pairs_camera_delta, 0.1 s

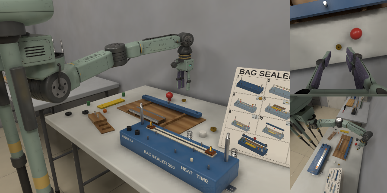R 211 -57 1250, 4 94 33, -53 -26 81, 45. Base. Camera 462, -4 -94 -33

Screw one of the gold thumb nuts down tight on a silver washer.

position x=+0 y=+5 z=+2
